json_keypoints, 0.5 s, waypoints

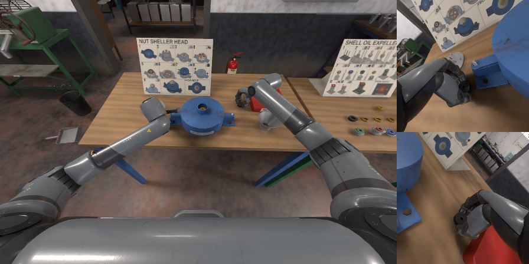R 712 -250 19, -1 0 -100, 93 38 -1, 30, tips 16 22 124, 26 70 125, 6 67 124, -14 43 57. L 572 187 20, 1 0 -100, -93 -37 -1, 31, tips 16 -22 123, 26 -70 125, 6 -68 124, -14 -42 56. Base. Head 0 54. Camera 123 0 552, 58 0 -81, 0 -100 0
{"right": {"points": [712.7, -249.7, 138.6, 688.7, -259.3, 18.8, 735.3, -240.3, 18.5], "thumb": [16.4, 21.8, 123.5], "index": [25.6, 70.0, 125.0], "middle": [5.6, 67.3, 124.0], "ring": [-13.6, 43.0, 56.7]}, "left": {"points": [570.9, 186.7, 139.6, 548.3, 177.3, 19.4, 595.5, 196.1, 19.8], "thumb": [16.5, -21.8, 123.4], "index": [25.6, -69.8, 124.8], "middle": [5.6, -68.4, 124.3], "ring": [-13.5, -42.3, 56.5]}, "base": [0.0, 0.0, 0.000], "head": [0.001, 0.948]}

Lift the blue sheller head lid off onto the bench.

{"right": {"points": [684.1, -260.9, 216.0, 651.7, -273.8, 96.2, 715.2, -247.9, 95.8], "thumb": [16.4, 13.4, 123.5], "index": [26.7, 80.0, 125.0], "middle": [5.6, 78.8, 125.0], "ring": [-13.4, 40.2, 65.7]}, "left": {"points": [576.8, 145.1, 215.8, 532.8, 131.9, 95.3, 623.3, 158.8, 96.3], "thumb": [16.4, 1.3, 123.5], "index": [28.3, -94.5, 124.8], "middle": [5.6, -94.0, 124.4], "ring": [-13.3, -40.1, 65.2]}, "head": [0.003, 0.947]}
